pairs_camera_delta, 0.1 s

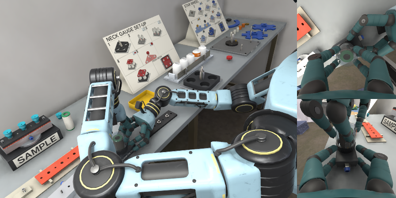R -75 150 812, -58 73 -36, -75 -31 59, 42, tips 19 -29 131, 19 29 131, -19 33 132, -19 -33 132. L -104 128 762, 9 83 55, 95 -25 21, 29, tips 20 23 129, 19 -22 130, -19 -24 130, -19 25 130. Base. Camera 608, -9 -82 -56

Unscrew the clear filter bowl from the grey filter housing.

R: position x=+0 y=+0 z=+0 rotation rx=+0.0 ry=+0.0 rz=-0.1 grip=-1 thumb thumb_x=+0 thumb_y=+0 thumb_z=+0 index index_x=+0 index_y=+0 index_z=+0 middle middle_x=+0 middle_y=-42 middle_z=-16 ring ring_x=+0 ring_y=+42 ring_z=-17 | L: position x=+1 y=+0 z=+0 rotation rx=-3.1 ry=-30.3 rz=-20.1 grip=-15 thumb thumb_x=-1 thumb_y=-23 thumb_z=-10 index index_x=+0 index_y=+35 index_z=-19 middle middle_x=+0 middle_y=+38 middle_z=-21 ring ring_x=+0 ring_y=-40 ring_z=-21 | base forward=+0 left=+0 turn_left=+0.0
